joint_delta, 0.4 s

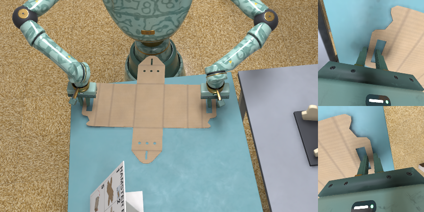R joints 87 45 -106 99 -128 85 33, 466 -251 839, 0 -7 -100, 0 -100 7, 16. L joints 66 52 -80 100 97 -97 -102, 459 285 833, 0 4 -100, 1 -100 -4, 25. Torso joints 332. Base. Camera 1419 152 2285, -55 -5 -84, -4 100 -4

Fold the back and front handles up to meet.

R504498497501497506501493 L509496492506502481520484 B500500500
